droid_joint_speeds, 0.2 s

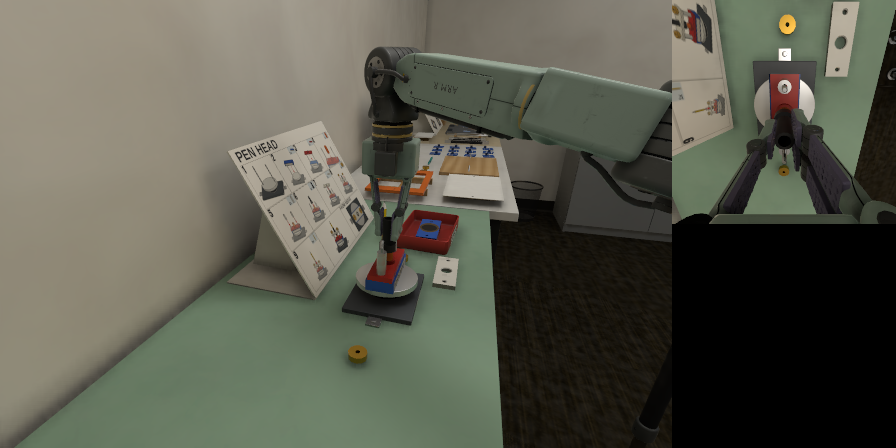R joints -44 107 80 96 72 98 51, 730 -54 938, 0 0 -100, -97 25 0, 17. Torso joints 590. Camera 761 541 1186, 9 -92 -38, -100 -9 -2

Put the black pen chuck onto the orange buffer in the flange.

[-0.01, -0.01, -0.01, 0.00, -0.01, 0.00, 0.00, 0.71, 0.000]
